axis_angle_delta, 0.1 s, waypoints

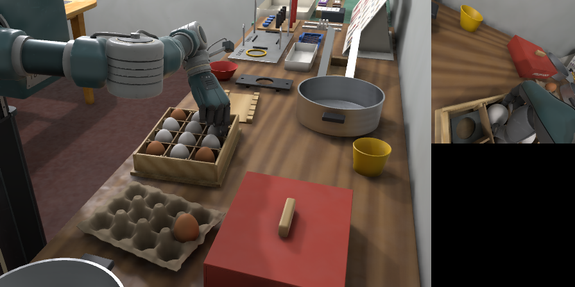R 457 159 59, -2 1 -100, 76 -65 -2, 20, tips 16 22 124, 16 71 125, 7 45 63, -10 43 56, -22 42 51. Base. Camera 751 -740 566, -27 82 -50, 95 31 0

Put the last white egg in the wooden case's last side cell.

position: 0.0 0.0 -0.4; rotation: 0.70 -0.70 -0.10 0.1; gripper: 0.6; thumb: 0.2 2.3 -0.6; index: 0.3 -2.2 -0.6; middle: 0.0 0.0 0.0; ring: 0.0 0.0 0.0; little: 0.0 0.0 0.0
base: 0.0 0.0 0.0
